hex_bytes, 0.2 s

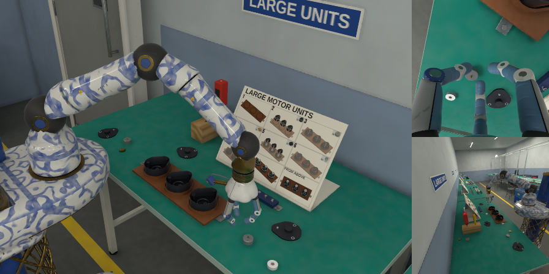R 103 807 888, -1 100 0, 74 1 67, 30, tips 0 -24 146, 20 11 146, -19 11 146. Base. Camera 871, 0 51 86, 100 -1 0

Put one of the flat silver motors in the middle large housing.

70C7F982F800800800C64800800800800800800800800800800800800
